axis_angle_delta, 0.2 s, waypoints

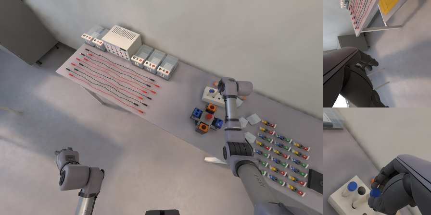R 624 -407 175, 1 0 -100, 99 -11 1, 15, tips 15 31 124, 22 62 125, 5 61 125, -11 40 60, -27 38 55. L 189 448 262, -34 69 -64, -94 -21 27, 96, tips 15 12 123, 26 -105 124, 5 -106 125, -16 -106 122, -40 -102 103. Base. Camera 216 -2 917, 36 -1 -93, -3 -100 0

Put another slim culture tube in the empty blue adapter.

right position: -1.6 1.8 5.2; rotation: 0.24 0.23 0.94 2.1; gripper: 0.1; thumb: 0.0 1.2 -0.3; index: 0.0 -0.5 -0.2; middle: 0.0 -0.7 -0.3; ring: 0.0 0.1 -0.2; little: 0.0 0.1 -0.2
left position: 0.0 0.0 0.0
base: 0.0 0.0 0.0
